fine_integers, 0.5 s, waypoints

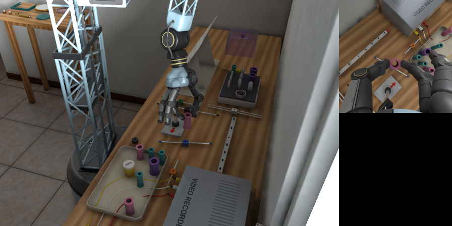R 456 -441 184, 22 -43 -88, -86 -52 4, 24, tips 0 -26 176, 30 95 176, 0 22 178, -30 98 175. Camera 499 -1423 937, -9 79 -61, 99 11 0
45584,-44116,18449,24462,-13650,5918,2416,0,-2552,17563,3034,9477,17604,0,2193,17754,-3034,9755,17545

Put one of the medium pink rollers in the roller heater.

54204,-26347,20092,25526,-12128,6152,969,0,-1841,17355,3034,9486,17596,0,1066,17373,-3034,9716,17564
